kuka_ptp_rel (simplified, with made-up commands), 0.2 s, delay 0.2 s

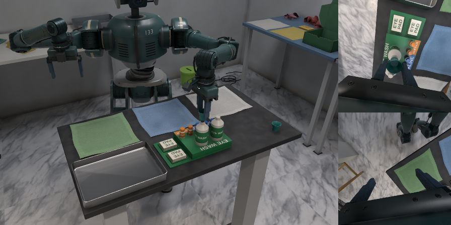R joints 103 79 -72 132 -66 110 -122, 289 -301 1025, 0 1 -100, 0 100 1, 110. L joints 94 34 -80 67 -92 103 -36, 571 244 979, 0 0 -100, -94 -35 0, 38. Torso joints 325. Base. Camera 1494 45 1575, -84 6 -54, 8 100 -1

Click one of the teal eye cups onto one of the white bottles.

L: PTP_REL {A1 -0.33, A2 0.11, A3 -0.07, A4 0.22, A5 -0.11, A6 -0.33, A7 0.08}
L: GRIP(28.3)
